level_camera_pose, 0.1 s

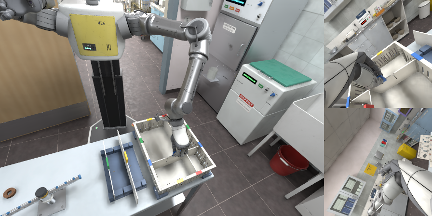R -311 92 449, 80 -14 -58, -57 9 -82, 104, tips 9 -10 133, 25 112 135, 7 113 135, -11 113 131. L 137 670 406, 1 100 -1, -40 2 91, 2, tips 17 -42 134, 24 -60 134, 8 -61 136, -11 -62 131. Camera 787, 7 68 73, 99 -10 0
R422523362580486442443509418104t500500500i500500500m500500500r500500500 L534668352501600499460502591002t500500500i500500500m500500500r500500500

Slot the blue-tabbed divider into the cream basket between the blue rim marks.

L534668352501600499460502591000t500498500i499505498m499502499r500502500
